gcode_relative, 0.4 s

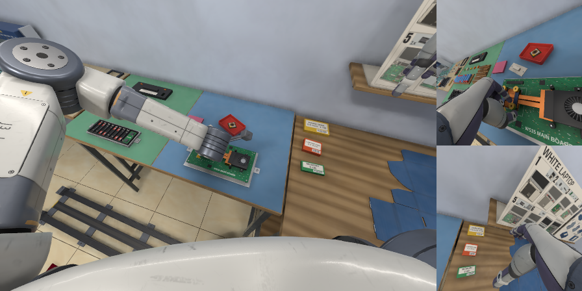R 410 -450 367, 0 0 -100, 62 -79 0, 96, tips 15 -12 123, 21 106 124, 4 106 125, -13 107 122, -28 104 102. L 456 -6 61, -1 0 -100, -97 -23 1, 10, tips 15 -29 124, 15 -65 126, 7 -44 74, -10 -40 66, -22 -39 59. Base. Head -5 54. Camera 123 -6 565, 59 -5 -81, -9 -100 0

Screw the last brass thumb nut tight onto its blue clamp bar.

T2 G91 G1 X-0.6 Y0.0 Z-0.8 A0.0 B-0.4 C48.0 S5.6
T2 M100 (thumb) 0.1 -4.2 0.0
T2 M100 (index) 1.1 5.8 0.0
